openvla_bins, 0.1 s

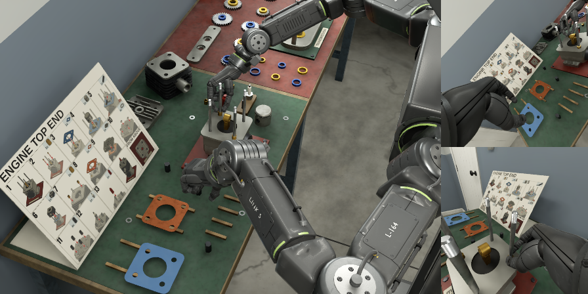R -1 -103 1498, 1 98 21, -100 2 -4, 0, tips 13 30 104, 13 49 104, 5 37 62, -9 34 55, -18 33 50. L -34 90 1125, 0 68 73, 79 45 -41, 15, tips 13 -20 104, 12 -59 105, 6 -36 62, -8 -34 56, -18 -33 50. Base. Camera 1954, 1 -68 -73

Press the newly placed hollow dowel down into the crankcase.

128 128 128 128 128 128 21 128 122 130 127 132 130 128 128 129 128 128 128 128 128 128 128 128 128 128 128 128 48 128 128 128 128 128 128 128 128 128 128 128 128 128 128 128 128 128 128
